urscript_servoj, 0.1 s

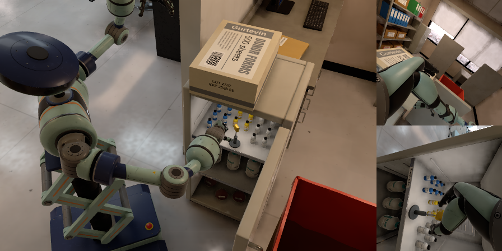R joints 80 32 -94 78 90 -25 -68, 709 -81 850, 69 2 -72, -6 100 -4, 32, tips 15 14 124, 15 79 125, 6 43 74, -10 40 66. L joints 96 39 -23 98 -85 86 -95, 463 136 1420, -7 -92 -38, -100 8 -1, 96, tips 15 12 123, 21 -106 124, 4 -106 125, -13 -107 122. Torso joints 344. Camera 208 -994 2038, 21 64 -74, 95 -32 -1
servoj([1.3968, 0.5672, -1.6486, 1.3553, 1.5724, -0.4376, -1.1931]) # right
rq_move(170) # right
set_thumb([0.015, 0.014, 0.124]) # right
set_index([0.015, 0.079, 0.125]) # right
set_middle([0.006, 0.043, 0.074]) # right
set_ring([-0.010, 0.040, 0.066]) # right
servoj([1.6682, 0.6759, -0.4069, 1.7020, -1.4904, 1.5027, -1.6575]) # left
rq_move(0) # left
set_thumb([0.015, 0.012, 0.123]) # left
set_index([0.021, -0.106, 0.124]) # left
set_middle([0.004, -0.106, 0.125]) # left
set_ring([-0.013, -0.107, 0.122]) # left
set_torso([0.344])

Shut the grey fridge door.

servoj([1.4106, 0.6518, -1.6414, 1.4479, 1.5636, -0.4572, -1.1779]) # right
rq_move(182) # right
set_thumb([0.015, 0.015, 0.124]) # right
set_index([0.015, 0.078, 0.125]) # right
set_middle([0.006, 0.043, 0.075]) # right
set_ring([-0.010, 0.040, 0.067]) # right
servoj([1.6694, 0.6757, -0.4074, 1.7000, -1.4907, 1.5034, -1.6582]) # left
